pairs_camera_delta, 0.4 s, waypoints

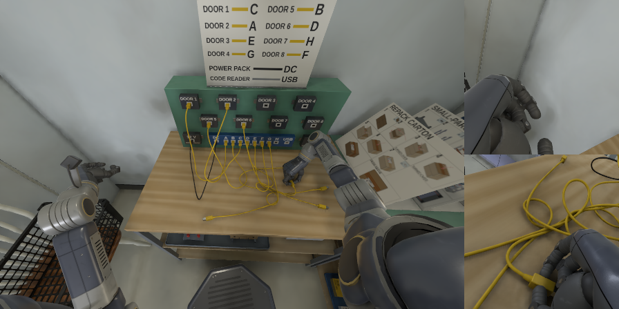R 283 144 741, 5 86 51, -96 18 -21, 2, tips 18 34 106, 18 58 108, 7 45 62, -10 44 55, -22 42 50. L -424 37 540, 17 -27 95, 97 18 -12, 15, tips 17 -26 107, 17 -68 108, 7 -44 74, -10 -40 66, -21 -39 59. Base. Head -9 48. Camera 648, 0 -67 -74

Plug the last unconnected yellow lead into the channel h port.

R: position x=+0 y=+1 z=+1 rotation rx=+0.1 ry=+0.1 rz=+0.1 grip=+4 thumb thumb_x=-1 thumb_y=-3 thumb_z=+0 index index_x=+6 index_y=+3 index_z=+0 middle middle_x=+0 middle_y=+0 middle_z=+0 ring ring_x=+0 ring_y=+0 ring_z=+1 little little_x=+0 little_y=+0 little_z=+0 | L: position x=+0 y=+0 z=+0 rotation rx=+0.0 ry=+0.0 rz=+0.0 grip=+1 thumb thumb_x=+0 thumb_y=+0 thumb_z=+0 index index_x=+0 index_y=+0 index_z=+0 middle middle_x=+0 middle_y=+0 middle_z=+0 ring ring_x=+0 ring_y=+0 ring_z=-1 little little_x=+0 little_y=+0 little_z=+0 | base forward=+0 left=+0 turn_left=+0.0 | head pan=-0.1 tilt=+0.0
